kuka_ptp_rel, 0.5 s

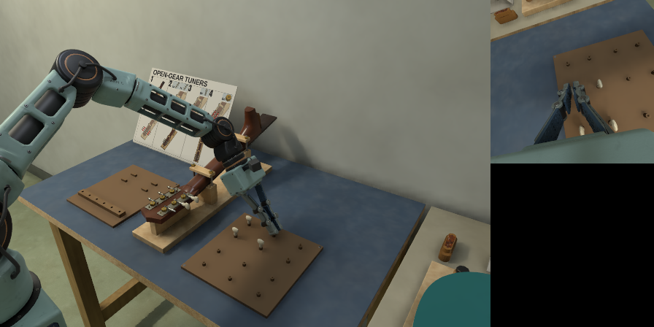R joints -35 67 -48 83 8 43 89, 620 -116 34, 7 -61 -79, -99 -10 -1, 7. Torso joints 405. Base. Camera -5 -602 672, 64 59 -50, 67 -74 -2

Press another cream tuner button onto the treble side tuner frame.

PTP_REL {A1 2.59, A2 -7.90, A3 2.09, A4 2.64, A5 0.71, A6 1.38, A7 -5.61}
GRIP(0.5)
